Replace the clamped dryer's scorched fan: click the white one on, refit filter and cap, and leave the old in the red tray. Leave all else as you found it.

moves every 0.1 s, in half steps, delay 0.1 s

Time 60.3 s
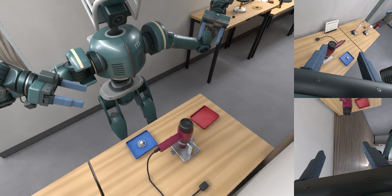C546 R451590337586551503488514598080e349605359 L559592410465543417406479528056e576637488

R581550507540564514500e543474447 L525594470519480488500e485518510
R580550508539564512500 L525594470519480488500e485526510
R589558509546576515500 L524592468519480488500
R605566513551586517500 L527592469519480488500
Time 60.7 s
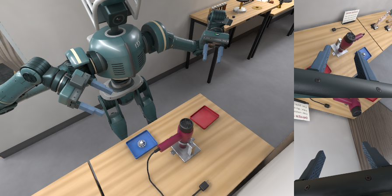C546 R465599339579560486525489596080e359600348 L565612402482557420402485511052e572643491

R605566513550588516500 L529596468518480487500
R596562513547582515500 L527596469518480487500
R585558514542574513500 L523590471519480488500
R581558516541572511500 L521580474515482490500e496510488
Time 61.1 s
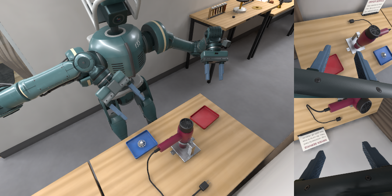C546 R487613342556577468576468556080e391584334 L571633395500569428400494494052e571644492

R582558517539572512500 L517560480512488492500e496514488
R581556520539572512500 L512540488508492494500
R582556522539570512500 L506518495
R582554522539570512500
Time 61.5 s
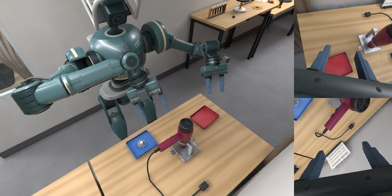C546 R505625345530590469595468498080e423581333 L575645391510574434401500485052e571646490

R583554524537570513500e621514528
R581552525535570512500e612514536
R579548524532566511500e599524538
R568542520529558510500
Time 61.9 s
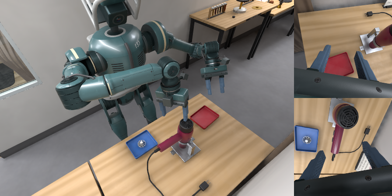C546 R523637351507599486580486442080e448585340 L575645391510574434401500485052e571646490

R552532515521544507500
R536520509515528504500
R516508505507514501500
hold
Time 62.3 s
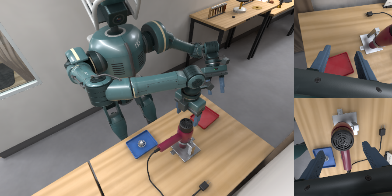C546 R533643354500600500560500420080e458590345 L575645391510574434401500485052e571646490

hold
hold
R501516497500506500500
R499534498500512500500
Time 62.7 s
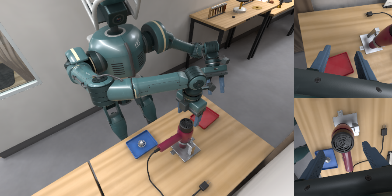C546 R533644354500600500559500419080e458590345 L575645391510574434401500485052e571646490

R500550500500518500500
R500558500500522500500
R498552501500518500500
R500536500500514500500
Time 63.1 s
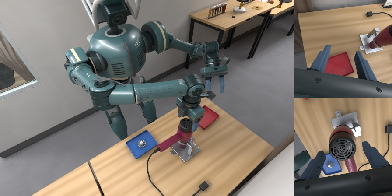C546 R533653354500600500549500413080e458594344 L575645391510574434401500485052e571646490

R499518498500508500500
R500506500
hold
R500500500500500500460
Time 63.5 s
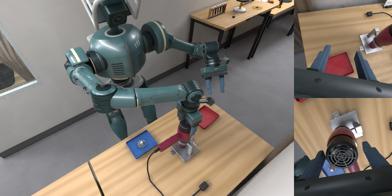C546 R533658353500600500543500410080e459596344 L575645391510574434401500485052e571646490

R500500500500500500460
R500500500500500500460
R500500500500500500460
R500500500500500500460
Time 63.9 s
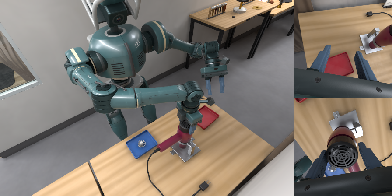C546 R533659354500600500543500410059e459597344 L575645391510574434401500485052e571646490

R501500497500500500490
R501500497499500498490
R501500497500500500490
R501500497500500500500
hold
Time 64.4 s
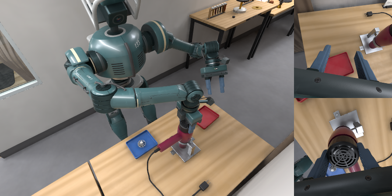C546 R533659354500600500543500410058e459597344 L575645391510574434401500485052e571646490

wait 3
R501498497499454498500
R501498497499408498500
R501498497499392498500
R501498497499390498500
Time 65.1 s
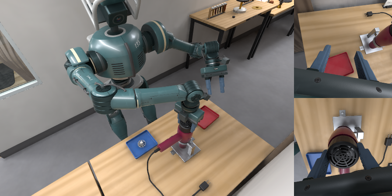C546 R533658354500600500584500445058e458598344 L575645391510574434401500485052e571646490

R501498497499392498500
R501498497499392498500
R501498497499392498500
R501498497501392497500
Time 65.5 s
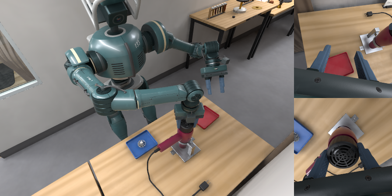C546 R533658354499600500597501524058e459599343 L575645391510574434401500485052e571646490

R501498497501392497500
R501498497501390497500
R501498497501392497500
R501498497501392497500
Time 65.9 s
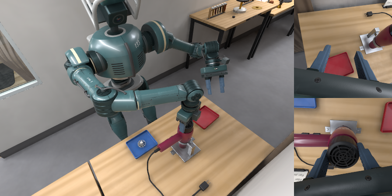C546 R533658354499600499548501588058e459601343 L575645391510574434401500485052e571646490

R501498497502392499500
R501498497502392499500
R501498497502392499500
R501498497502392499500
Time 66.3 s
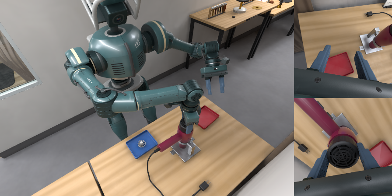C546 R533658354500600499478501597058e458601343 L575645391510574434401500485052e571646490

R501498497502392499500
R501498497502392499500
R501498497502392499500
R501498497502390499500
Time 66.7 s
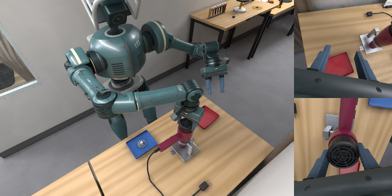C546 R533658354500600499409500540058e458603343 L575645391510574434401500485052e571646490

R501498497502390499500
R501498497500392500500
R501498497500392500500
R501498497500392500500
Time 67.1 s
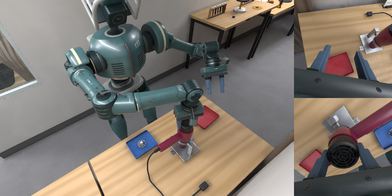C546 R533658354500600500409500460058e458603343 L575645391510574434401500485052e571646490

R501498497500392500500
R501498497500392500500
R501498497500392500500
R501498497500400500514
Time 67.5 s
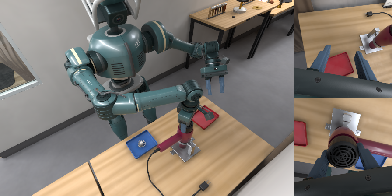C546 R533658354500600500468500405058e458604343 L575645391510574434401500485052e571646490

R501498497500438500500
R501498497500478500500
hold
R501500502500508500500
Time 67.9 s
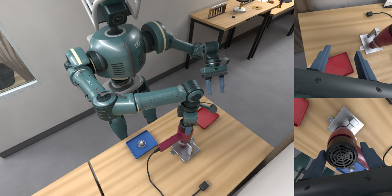C546 R533657353500600500495500400072e458604343 L575645391510574434401500485052e571646490

R498500501500544500500
R500500500500584500500
R500500500500602500500
R500500500501604502500
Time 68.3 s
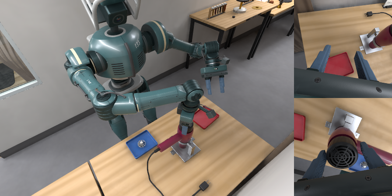C546 R533657353500600500445500416072e458604343 L575645391510574434401500485052e571646490

R500500500501606502500
R500500500500606500500
R500500500500606500500
R500500500500598500500
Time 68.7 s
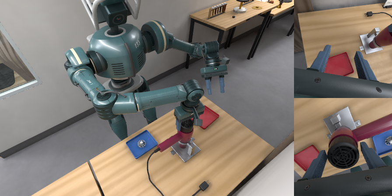C546 R533657353500600500402500482072e458603343 L575645391510574434401500485052e571646490

R500500500500560500500
R500500500500520500500
hold
R500500500500500500460
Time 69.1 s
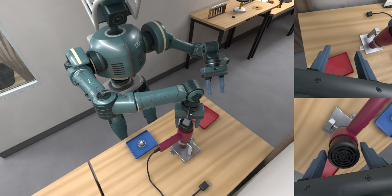C546 R533657353500600500400500508072e458603343 L575645391510574434401500485052e571646490

R500500500500500500460
R500500500500500500460
R503500501500500500460
R501500502500492500490
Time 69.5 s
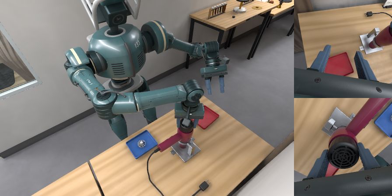C546 R533657353499600500400499509059e458603343 L574645391510574434401500485052e571646490

R501500502501454497490
R501500502500414500490
R501500502500398500500 L500500500
R500500500502396499500
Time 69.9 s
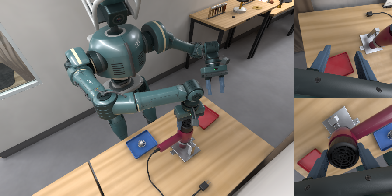C546 R533657353500600500410499456059e459604343 L575645391510574434401500485052e571646490

R500500500502396499500
R498500501501396497500
R497500499502394499500
R497500499502402499500
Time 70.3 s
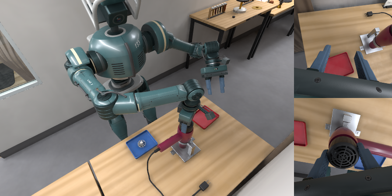C546 R533657354500600500469499405059e459604343 L575645391510574434401500485052e571646490

R497500499502440499500
R496500497502478499500
hold
hold
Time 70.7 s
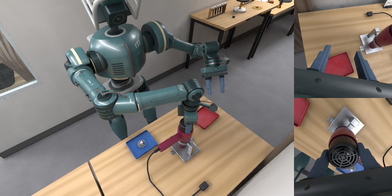C546 R533657354500600499496499400059e459604343 L575645391510574434401500485052e571646490

R496500497502502499513
hold
hold
hold
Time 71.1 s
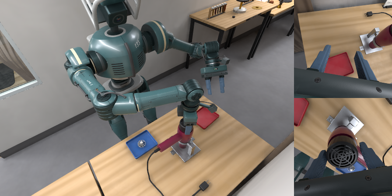C546 R533657353500600500495500400072e458604343 L575645391510574434401500485052e571646490

R503500501500508500500
R500500500500546500500
R500500500500588500500
R500500500500606500500
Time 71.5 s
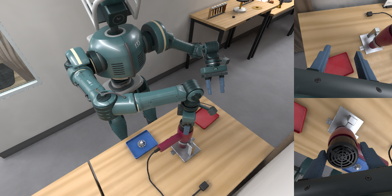C546 R533657354500600500462500408072e458604343 L575645391510574434401500485052e571646490

R500500500500608500500e503492501
R500500500500608500500
R500500500500608500500
R500500500503608501500
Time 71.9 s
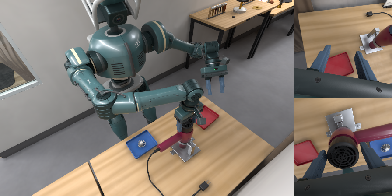C546 R533657353500600499406500465072e458603343 L575645391510574434401500485052e571646490

R500500500502608499500
R500500500500608500500
R500500500501608502500
R503500501501608502500
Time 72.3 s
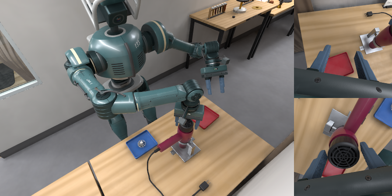C546 R533657353500600500407500536072e458603343 L575645391510574434401500485052e571646490

R502500499500608500500
R500500500500610500500
R498500501500608500500
R500500500500608500500
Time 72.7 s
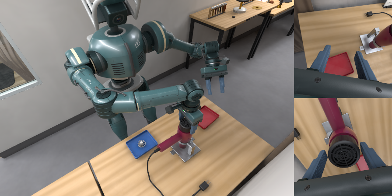C546 R533657354500600500473500596072e458602343 L575645391510574434401500485052e571646490

R500500500500608500500
R500500500501610502500e502486504
R500500500501610502500
R500500500500608500500
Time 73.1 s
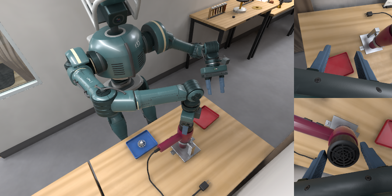C546 R533657354500600500553500585072e458600343 L575645391510574434401500485052e571647490

R500500500500608500500
R500500500500608500500
R503500501500608500500
R501500502501608502500
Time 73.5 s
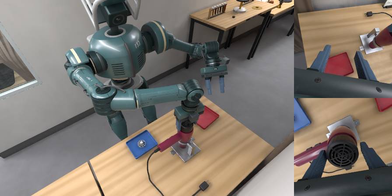C546 R533657354500600500598500519072e458598343 L575645391510574434401500485052e571646490

R500500500501608502500
R500500500500608500500
R500500500500608500500
R500500500500608500500
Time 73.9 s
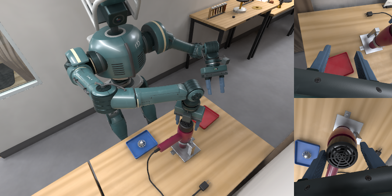C546 R533657354500600500580500440072e459597344 L575645391510574434401500485052e571646490

R500500500500602500500
R500500500501564502500
hold
R500500500500502500500
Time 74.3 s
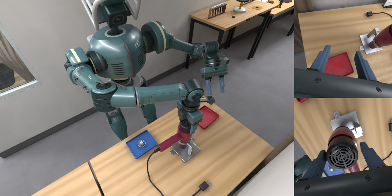C546 R533657354500600500543500409072e459596344 L575645391510574434401500485052e571646490

R500500500500500500460
R500500500500500500460
R500500500500498500460
R501500497499500498490
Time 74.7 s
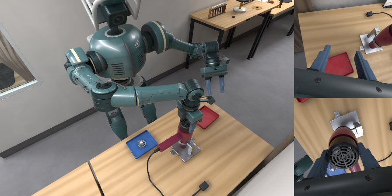C546 R533657354500600500543500410059e459596344 L575645391510574434401500485052e571646490

R501500497499492498490
R501498497500454500490
R501498497499414498500
R501498497499394498500
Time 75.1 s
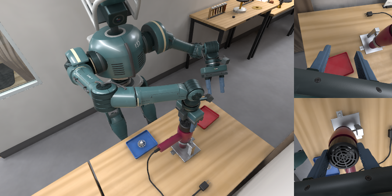C546 R533657354500600500570501429059e459596344 L575645391510574434401500485052e571647490

R502498495499390498500
R502498495499390498500
R502498495499390498500
R504498494501392497500
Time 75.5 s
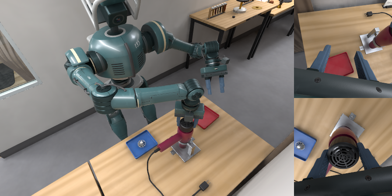C546 R533657354499600500600501504059e459598344 L575645391510574434401500485052e571646490

R504498496501392497500
R504496496501390497500
R506496495501390497500
R506496495501390497500
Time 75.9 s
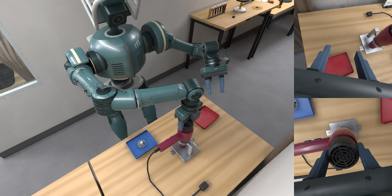C546 R532657354499600500573501569059e459599344 L574645391510574434401500485052e571646490

R507496496501390497500
R507496496503390496500
R507496496503390496500
R508496498503390496500
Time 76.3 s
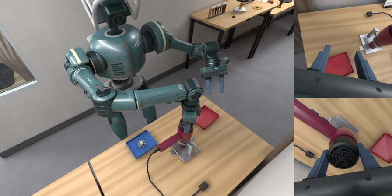C546 R532657354499600499488501599059e458601343 L574645391510574434401500485052e571646490

R508496498504390498500
R506494499504390498500
R507494501504390498500
R507494501504390498500
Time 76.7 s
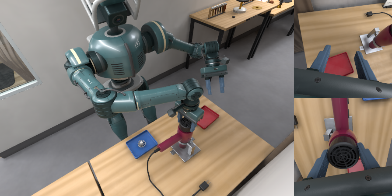C546 R532657354500600499419501558059e458602343 L575645391510574434401500485052e571646490

R505494502503390501500
R505494502503390501500
R505494502503390501500
R504494503503390501500
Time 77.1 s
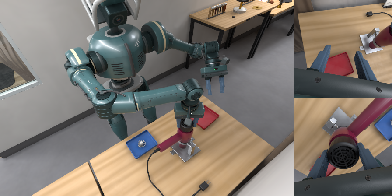C546 R533657353500600499401500490059e458603343 L575645391510574434401500485052e571646490

R503494501500390500500
R503492501500390500500
R503492501500390500500
R503492501500392500500
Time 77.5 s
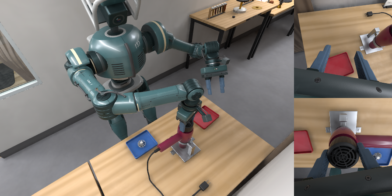C546 R533656354500600500440500420059e458603343 L575645391510574434401500485052e571646490

R500492500500400500500
R500498500500436500500
hold
hold
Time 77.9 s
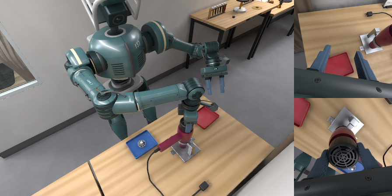C546 R533655354500600500495500400059e459603343 L575645391510574434401500485052e571646490

hold
R500484500
R497466499
R488454493
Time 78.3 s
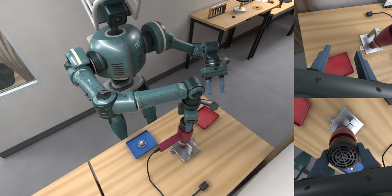C546 R533652354500600500495500400059e459602343 L575645391510574434401500485052e571646490

R475454486
R468468480497506495500
R459484476495514489500 L497500499
R444496463492518484500 L488500488
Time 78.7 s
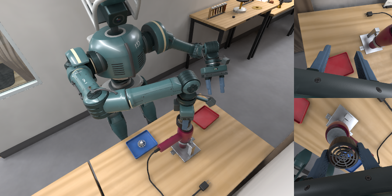C546 R526645349504600498490498401059e450598338 L575645391510574434401500485052e571647490

R428500453491522482500 L475498477
R419502449493522481500e388500459 L459498462503502501500
R418504447493522481500 L446498449504504500500
R418504447491522482500 L437498440503506501500
